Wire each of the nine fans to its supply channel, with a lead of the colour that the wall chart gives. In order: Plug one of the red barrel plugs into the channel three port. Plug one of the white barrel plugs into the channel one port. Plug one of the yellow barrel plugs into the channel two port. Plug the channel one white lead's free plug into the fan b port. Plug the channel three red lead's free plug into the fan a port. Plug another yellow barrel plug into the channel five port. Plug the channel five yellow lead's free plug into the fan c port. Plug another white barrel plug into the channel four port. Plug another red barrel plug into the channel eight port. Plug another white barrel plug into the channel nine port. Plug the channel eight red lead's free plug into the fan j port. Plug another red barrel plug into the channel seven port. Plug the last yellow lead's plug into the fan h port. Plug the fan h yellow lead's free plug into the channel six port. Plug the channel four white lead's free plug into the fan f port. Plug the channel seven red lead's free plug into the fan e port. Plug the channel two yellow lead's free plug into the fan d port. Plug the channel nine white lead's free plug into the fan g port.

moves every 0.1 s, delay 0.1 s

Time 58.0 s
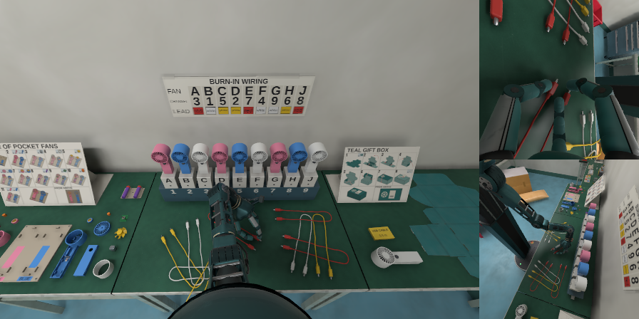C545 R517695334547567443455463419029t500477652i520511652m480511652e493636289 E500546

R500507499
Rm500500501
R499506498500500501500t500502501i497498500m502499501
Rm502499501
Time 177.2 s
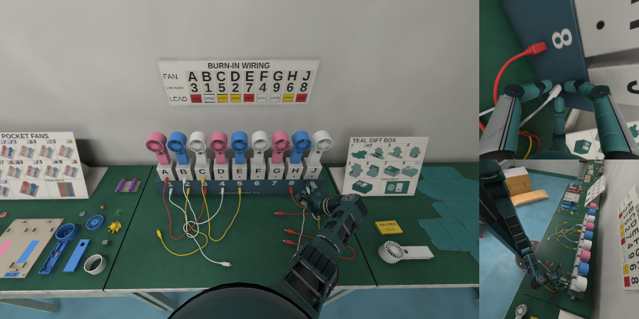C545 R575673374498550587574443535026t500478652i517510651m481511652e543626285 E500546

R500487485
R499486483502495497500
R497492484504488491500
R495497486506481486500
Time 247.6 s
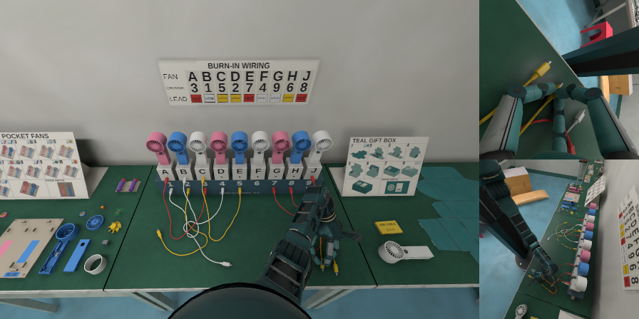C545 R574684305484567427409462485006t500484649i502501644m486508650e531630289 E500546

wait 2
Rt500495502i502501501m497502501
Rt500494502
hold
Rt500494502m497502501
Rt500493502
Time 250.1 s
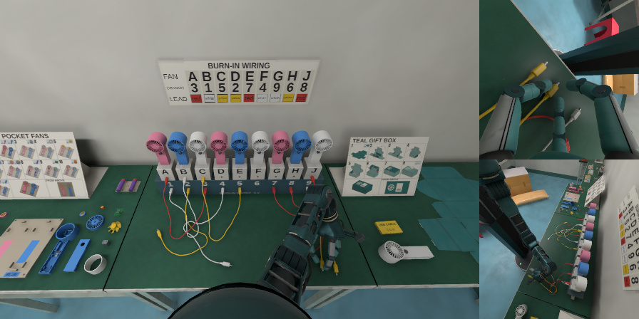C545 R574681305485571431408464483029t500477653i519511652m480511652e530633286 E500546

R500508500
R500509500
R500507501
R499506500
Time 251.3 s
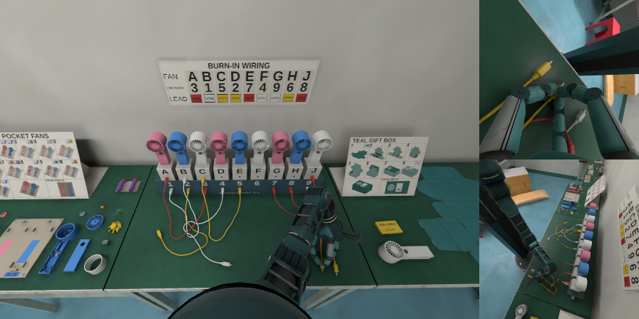C545 R574684305485571431408464483003t500488650i503502645m488507651e530632287 E500546

Rt500525484i480488484m531482474
Rt500526483i480488484m532481473
Rm532481472
R499501499t500526482m532481472
R499496499
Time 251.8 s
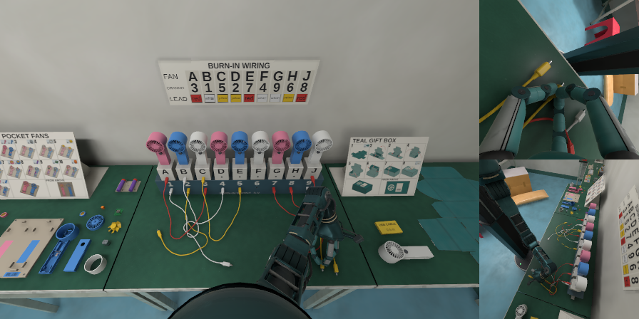C545 R574683305485571431408464483002t500488650i502501645m488507651e530632287 E500546

R499490500
R500482500t500524484i484491487m529481475
R500478500t500519489i490494492m523485483
R500485500t500518490i491495493m522485484
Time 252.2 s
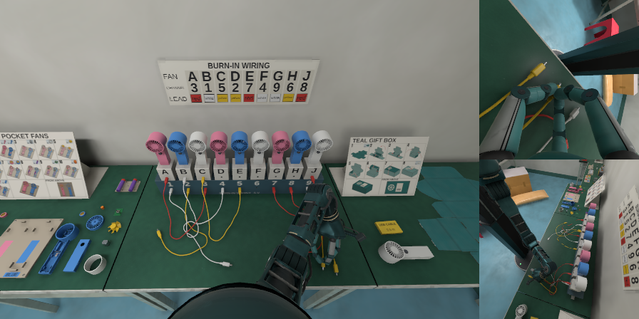C545 R574678305485571431408464483001t500488650i499500644m489507650e529633286 E500546

R500494500m522485484
Rt500519489m522485484
Rm522485484
R500502500m522485484
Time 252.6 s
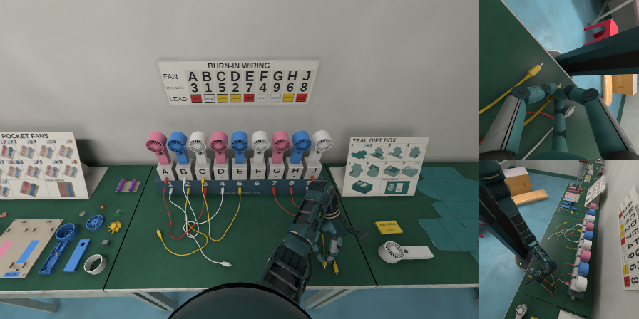C545 R574675305485571431408464483001t500487651i499500644m488507651e530632286 E500546

R500509500i491494492m522485483
R500516500t500514492i493496494m517488488
R500518500t500505498i498498498m506496497
R500515500t500499500i501500500m499500500
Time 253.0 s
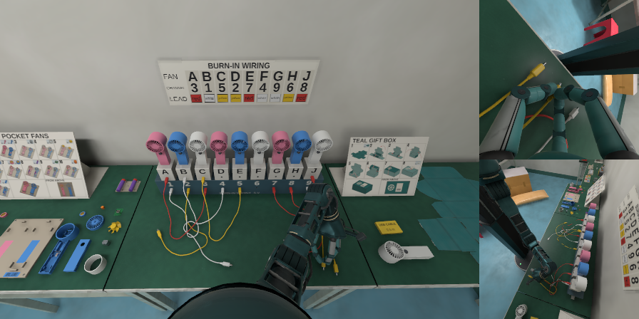C545 R574680305485571431408464483001t500487651i499500644m488507651e530632287 E500546

R500508500t500499500i501501500
Rt500499500i502501501m499501500
R500499500t500498500i503502501m499501500
R500497500t500494500i508505503m496503500
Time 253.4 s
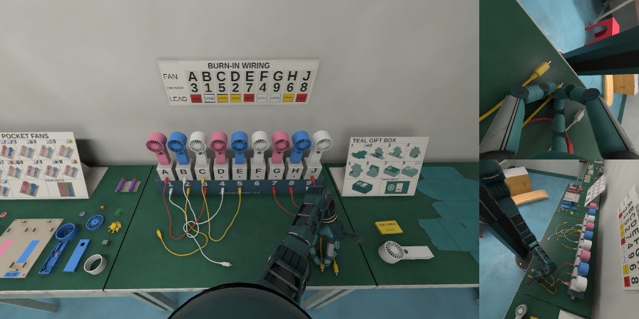C545 R574683305485571431408464483005t500485651i501500644m486508652e530632287 E500546

Rt500493500i512507505m494503500
Rt500495501i513508506m496502501
Ri511506505m498501501
Ri507504503
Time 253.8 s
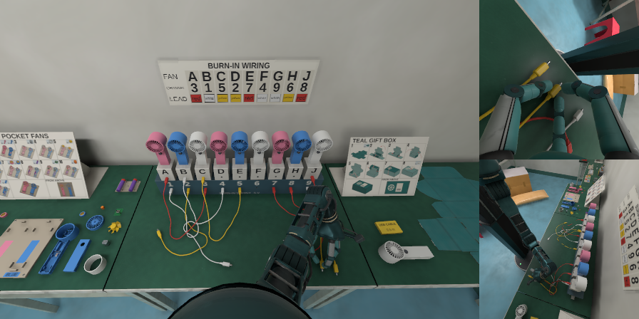C545 R574682305485571431408464483023t500478652i514508650m481511652e530632287 E500546

Ri504502502m499500500
hold
R500501500i502501501
R500505500
R499508500
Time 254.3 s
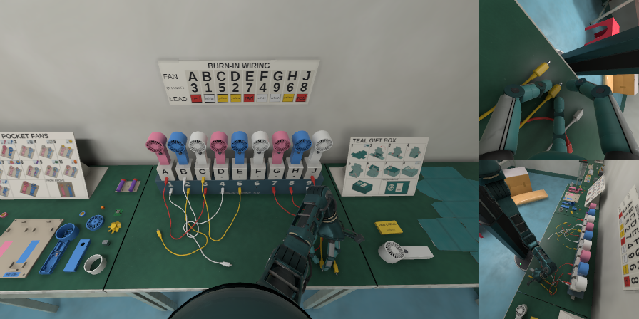C545 R574682305485571431408464483028t500478652i519511652m480511652e530632287 E500546

R498508500t500498501
Rt500500501i497498500m501499501
Rt500502502i495497500m503499501
hold
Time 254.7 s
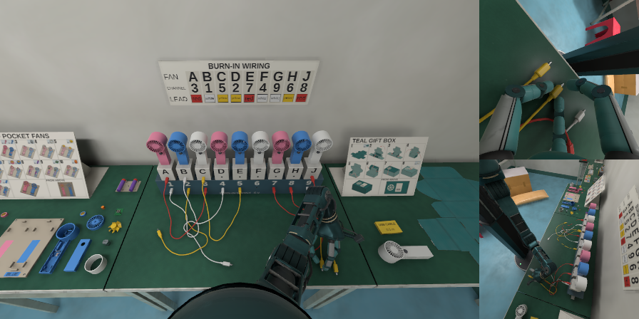C545 R574683305486571431408465483025t500481651i519511653m482510652e530632288 E500546

Rt500502502i496498500m503498501
Rt500503499i492495496m506496498
R498505498t500513493i480488487m518490489
Rt500517489i476486482m524486483
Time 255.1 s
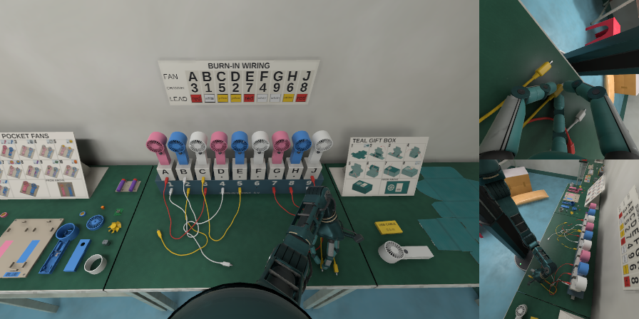C545 R574683305486571431408465483013t500486651i513507652m486508652e530632287 E500546

Rt500513493i486492491m519489488
Rt500512494i491495495m518490489
hold
hold
R499497499t500520488i483490488m526484480
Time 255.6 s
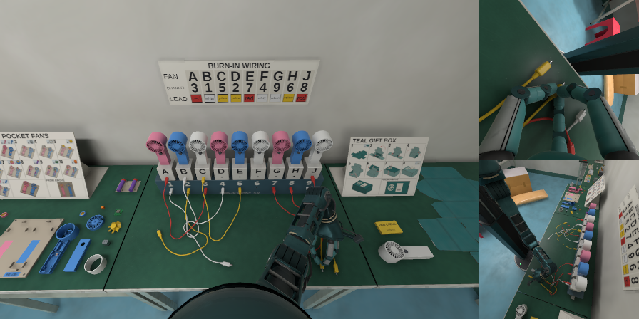C545 R574684305485571431408464483004t500488650i504502646m488507651e530632287 E500546

R499489499t500525483i478487481m531481473
R500481499m531481473
R500478500t500521487i490494493m525484480
R500485500t500518489i492495493m520486485
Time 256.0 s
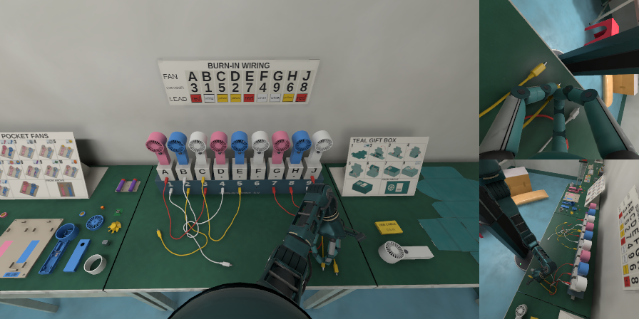C545 R574678305485571431408464483001t500488650i497498642m490506650e529633286 E500546

Rt500515493i495497497m519489488
Rt500497501i511506508m499501501
R500500500t500505497i501501502m509495495
Rt500496502i510506509m497502502
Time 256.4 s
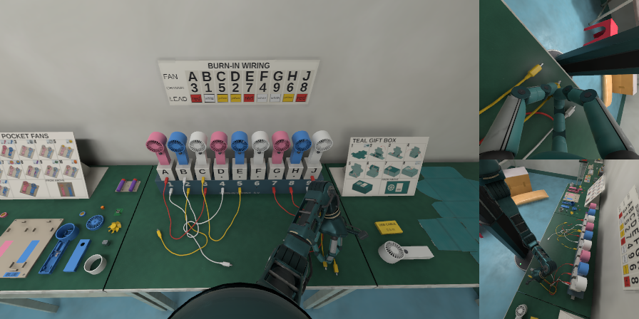C545 R574676305485571431408464483002t500487651i499499645m489506651e530632287 E500546

Ri506504507
Ri505503506
Rt500503499i498499499m504498499
Rt500516492i482490487m519489488
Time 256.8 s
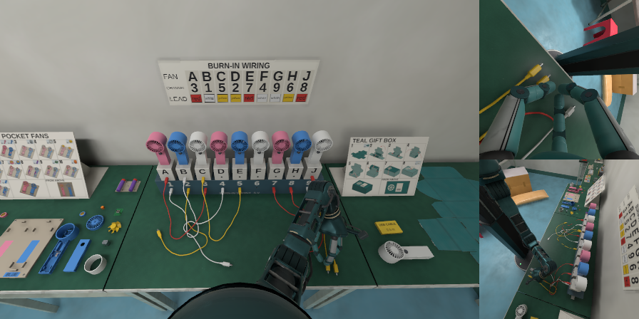C545 R574675305485571431408464483009t500484653i506503653m487508652e530632287 E500546

Rt500504500i498499500m503498500
Rt500501502m501500502
Rt500501502
Rt500499500i506504500m499500500
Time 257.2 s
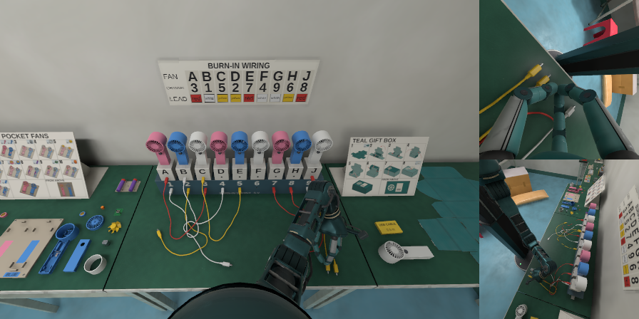C545 R574676305485571431408464483002t500488653i504503652m490506653e530632287 E500546

R501500499499498500500t500493500i511506500m494503500
R502500499498495500500t500489500i514508500m490506500
R504501498497492500500t500491500
R505501498497490500500m495503500
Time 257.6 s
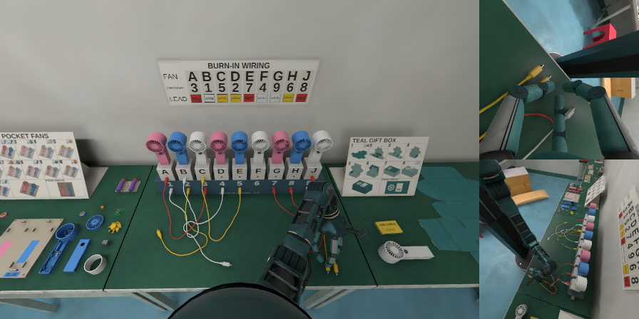C545 R574675304488569429409464480021t500480653i515509652m484509653e529633286 E500546

R504501498497490500500
R503502499498492499500
R502502500
hold
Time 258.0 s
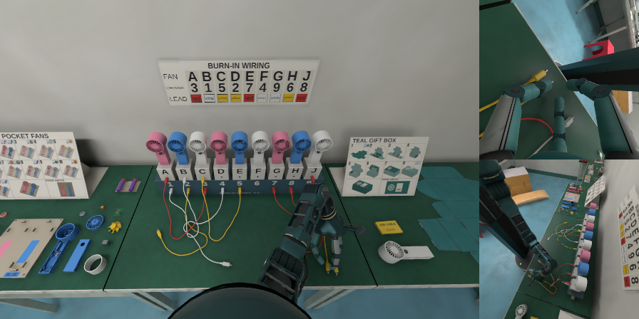C545 R576676304498567426412463470028t500478653i519511652m481511653e527634285 E500546

R501500500500500500500
hold
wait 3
R500500499500502500500
R501501498500505501500
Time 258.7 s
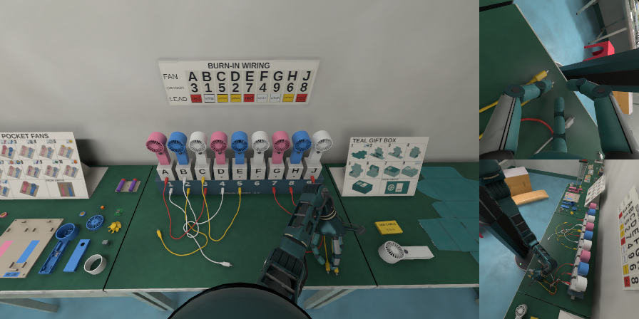C545 R577676304498567426412463470028t500478653i519511652m480511653e527634285 E500546

R501505498500508501500
R501509499500510501500
R501513499500507500500
R501514500
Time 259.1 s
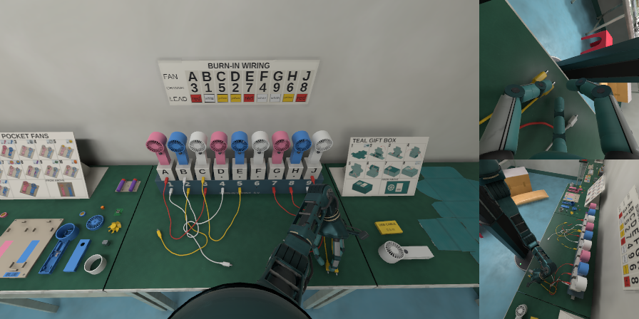C545 R577679303488567426410462480028t500478653i519511652m480511653e530632287 E500546

R502510499
R504503499
R504502499
R501503500
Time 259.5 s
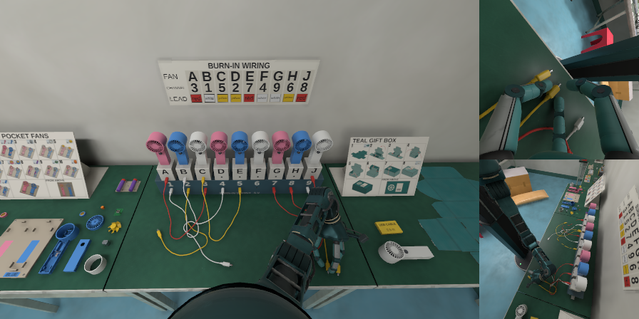C545 R578682303488567426409463481028t500478653i519511652m480511653e532631288 E500546

hold
Rt500498501
Rt500501501i498499500m503498500
Rt500504501i496497500m505497500
Rt500504500
Rt500502500i498499500m502499500
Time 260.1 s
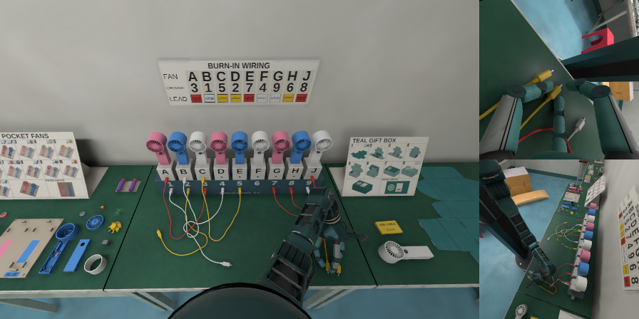C545 R578683303488567426409463481023t500481653i518510653m483510653e532631288 E500546

Rt500511495i485492492m515491492
Rt500521488i474485482m527485481
R500499500t500525485i471483477m530483476
R500494500t500519489i488493491m523487483
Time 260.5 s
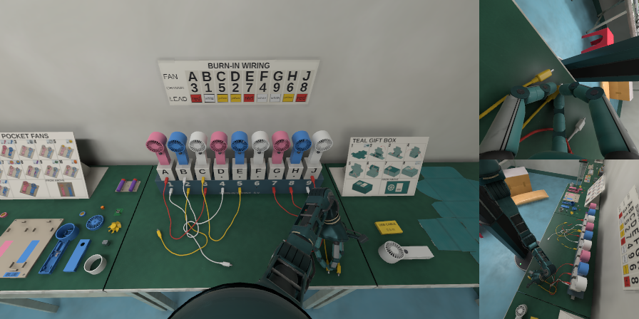C545 R578683303488567426409463481003t500486651i503502645m489506651e532631288 E500546

R500488500i492495495
R500483500
R500482500m523486483
R500488500
